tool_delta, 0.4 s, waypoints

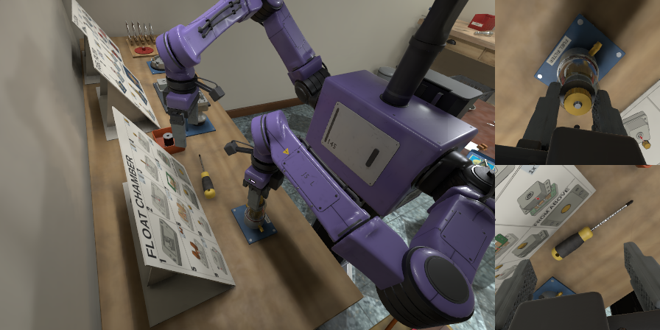R -125 406 531, 0 100 0, 14 0 99, 93. L 75 495 386, 0 100 0, -58 -1 -81, 36. Base. Camera 603, 7 70 71, 100 -9 0

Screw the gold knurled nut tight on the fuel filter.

R500500500 L500501499500500387500 B500500500
